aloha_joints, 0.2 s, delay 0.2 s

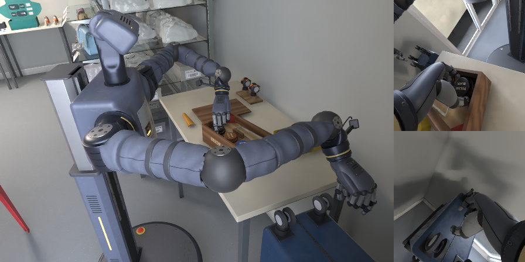R joints 98 30 -100 67 -118 88 -89, 700 -280 147, 0 0 -100, 60 -80 0, 30, tips 15 16 124, 15 78 126, 6 44 74, -10 40 66, -22 39 60. L joints 102 77 -111 124 122 -58 -64, 362 223 84, 2 -4 -100, 14 99 -4, 39, tips 15 -10 124, 15 -83 126, 6 -44 74, -10 -40 64, -21 -39 57. Torso joints 630. Base. Camera 352 -819 727, -7 84 -53, 100 4 -6
[1.786, 1.337, -1.933, 2.158, 2.129, -1.019, -1.120, 0.40, 0.015, -0.010, 0.124, 0.015, -0.083, 0.126, 0.006, -0.044, 0.074, -0.010, -0.040, 0.064, -0.021, -0.039, 0.057, 1.716, 0.521, -1.738, 1.166, -2.065, 1.537, -1.554, 0.31, 0.015, 0.016, 0.124, 0.015, 0.078, 0.126, 0.006, 0.044, 0.074, -0.010, 0.040, 0.066, -0.022, 0.039, 0.060, 0.630, 0.000, 0.000, 0.000]

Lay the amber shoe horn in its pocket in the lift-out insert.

[1.855, 1.437, -1.862, 2.200, 2.167, -1.124, -1.072, 0.40, 0.015, -0.010, 0.124, 0.015, -0.082, 0.126, 0.006, -0.044, 0.074, -0.010, -0.040, 0.065, -0.022, -0.039, 0.060, 1.718, 0.522, -1.738, 1.170, -2.065, 1.539, -1.551, 0.32, 0.015, 0.016, 0.124, 0.015, 0.078, 0.126, 0.006, 0.044, 0.074, -0.010, 0.040, 0.066, -0.021, 0.039, 0.060, 0.630, 0.000, 0.000, 0.000]
